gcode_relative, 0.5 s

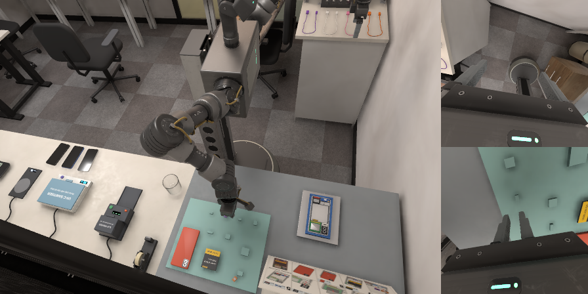R 157 -592 61, 0 0 -100, -2 -100 0, 20. L 559 303 302, 0 0 -100, 0 -100 0, 110. Base. Camera 364 -984 1128, -26 52 -81, 96 25 -14

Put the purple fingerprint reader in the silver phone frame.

T1 G91 G1 X-23.2 Y-8.4 Z-16.9
